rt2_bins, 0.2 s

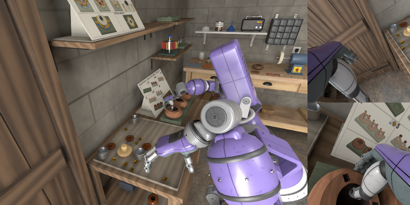R 481 -439 907, -3 1 -100, 88 -47 -3, 35, tips 16 20 125, 25 69 126, 8 70 125, -10 43 56. L 370 350 1202, 0 0 -100, -100 0 0, 96, tips 15 12 123, 21 -106 124, 4 -106 125, -13 -107 122. Base. Camera 336 680 1592, 20 -85 -49, -98 -22 -2

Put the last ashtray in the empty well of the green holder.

0 128 128 128 128 128 128 139 128 123 127 127 133 128 128 134 128 128 128 131 128 128 128 128 128 128 0 128 128 128 128 128 128 128 128 128 128 128 128 128 128 128
